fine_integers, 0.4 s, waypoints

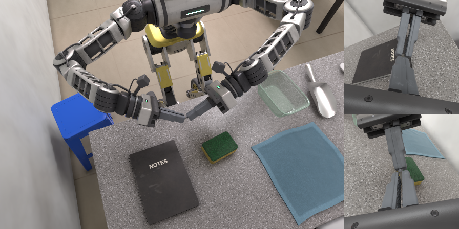R 511 -216 110, 40 85 -35, 81 -15 57, 5. L 517 -182 112, 12 -92 -38, -81 14 -57, 0. Camera 807 -338 691, -47 16 -87, 34 94 -2
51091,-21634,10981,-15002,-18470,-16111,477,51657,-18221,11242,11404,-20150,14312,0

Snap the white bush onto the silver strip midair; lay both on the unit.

50911,-20755,11359,-14673,-18405,-16198,0,51330,-19432,10590,11347,-20189,14214,35
